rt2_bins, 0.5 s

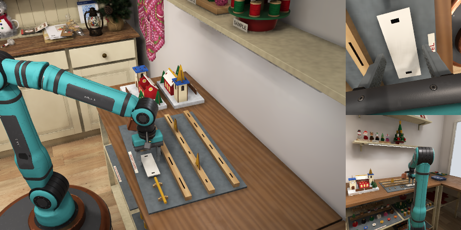R 387 -341 49, 0 0 -100, -94 34 0, 64. Base. Camera -140 -1181 893, 51 66 -54, 78 -62 -2

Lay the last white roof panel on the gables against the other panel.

0 129 128 115 128 128 128 106 128 128 128
